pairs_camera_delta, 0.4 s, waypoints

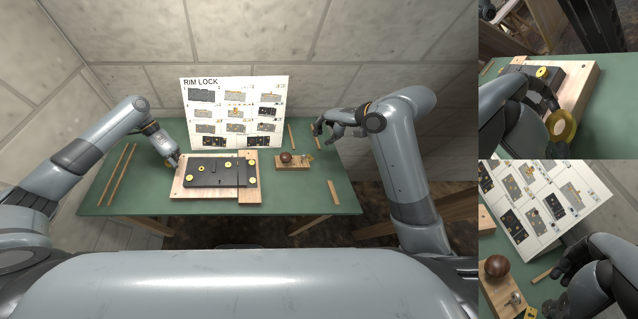R 288 -78 547, 0 54 84, -45 -75 49, 28, tips 17 25 124, 26 69 125, 6 70 124, -13 41 67. L -271 10 642, -2 56 83, -81 -50 32, 23, tips 17 -20 108, 26 -73 109, 6 -45 64, -14 -42 56. Base. Camera 1454, 0 -55 -84

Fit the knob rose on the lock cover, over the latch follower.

R: position x=+0 y=+0 z=+0 grip=+1 thumb thumb_x=+0 thumb_y=+0 thumb_z=+0 index index_x=+0 index_y=+0 index_z=+0 middle middle_x=+0 middle_y=+0 middle_z=+0 ring ring_x=+0 ring_y=+0 ring_z=+0 | L: position x=+86 y=+7 z=-27 rotation rx=-0.3 ry=+5.3 rz=+8.3 grip=-15 thumb thumb_x=+1 thumb_y=-7 thumb_z=-1 index index_x=+0 index_y=+8 index_z=-2 middle middle_x=+0 middle_y=+0 middle_z=+0 ring ring_x=+0 ring_y=+0 ring_z=+0 | base forward=+0 left=+0 turn_left=+0.0
